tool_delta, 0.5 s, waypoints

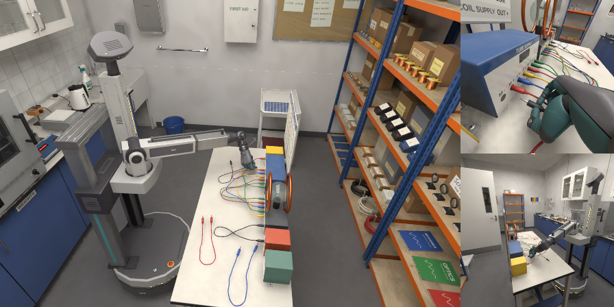R 166 1123 1371, 47 88 -5, -11 0 -99, 0, tips 20 36 104, 19 58 104, 7 32 70, -8 29 64, -17 31 57. Base. Camera 1152, 0 59 81, 100 -1 0

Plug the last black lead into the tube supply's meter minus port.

R521492511500487500500t500504498i500495498m500500500r500500499l500500501 B500500500
